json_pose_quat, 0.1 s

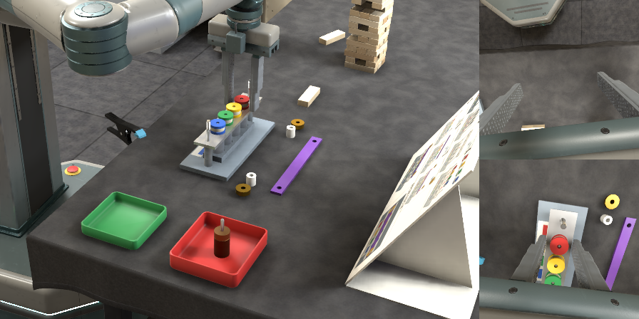R 565 -170 80, 0 0 -100, 100 -9 0, 45. L 455 147 151, 0 0 -100, 0 100 0, 128. Camera 1017 -1491 843, -27 79 -54, 94 34 2
{"right": {"position": [0.565, -0.170, 0.080], "rotation": [0.001, -0.739, -0.673, 0.001], "gripper": 0.045}, "left": {"position": [0.455, 0.147, 0.151], "rotation": [0.001, 0.000, -1.000, -0.001], "gripper": 0.128}}

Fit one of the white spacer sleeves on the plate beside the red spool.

{"right": {"position": [0.565, -0.169, 0.105], "rotation": [0.000, -0.739, -0.673, 0.000]}}
